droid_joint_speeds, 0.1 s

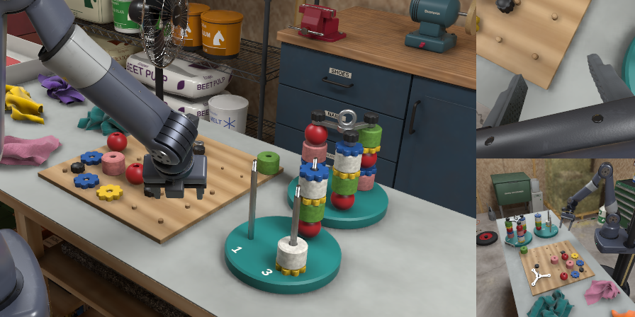R joints 15 24 111 51 48 -114, 448 32 122, 28 53 -80, 89 -46 1, 70. Torso joints 521. Base. Camera 49 -909 719, 43 78 -45, 88 -47 4

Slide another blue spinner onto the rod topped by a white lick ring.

[-0.60, -0.08, 0.24, 0.22, -0.18, 0.05, 0.36, 0.000, 0.000, 0.000, 0.00]
